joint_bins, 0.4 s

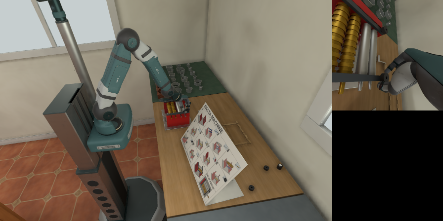R joints -28 26 132 -21 -35, 490 223 131, 33 -22 -92, 56 83 0, 15, tips 16 26 124, 15 68 125, 7 44 74. Torso joints 730. Base. Camera 359 -695 865, -1 78 -62, 100 -5 -8

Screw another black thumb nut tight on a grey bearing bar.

126 130 137 104 98 40 128 128 128 128 128 128 128 128 128 128 128 128 128
